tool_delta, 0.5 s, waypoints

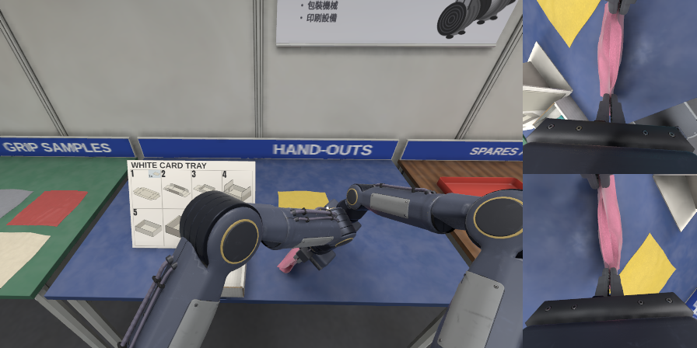R 210 638 523, -25 93 26, -65 -36 67, 2. L 112 638 426, -26 93 27, 65 37 -66, 3. Base. Camera 1512, 0 61 80, 100 0 0

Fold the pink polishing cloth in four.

R499463508473500500498 L499536508527500500497 B500500500
